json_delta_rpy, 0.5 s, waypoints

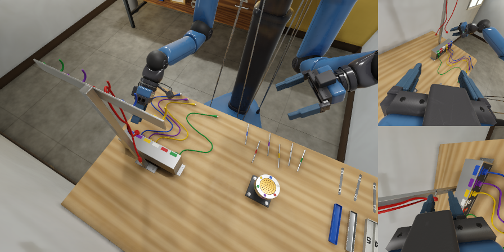R 682 -182 244, 81 8 -58, -50 -40 -76, 36. L 439 237 394, 55 -66 -50, -77 -64 0, 94. Base. Camera 858 198 831, -39 -30 -87, -57 82 -3

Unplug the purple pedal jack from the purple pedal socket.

{"right": {"position": {"x": -33.0, "y": -4.5, "z": -6.9}, "rotation": {"roll": -9.6, "pitch": 1.1, "yaw": 8.4}}, "left": {"position": {"x": -0.1, "y": 0.0, "z": 0.0}}}
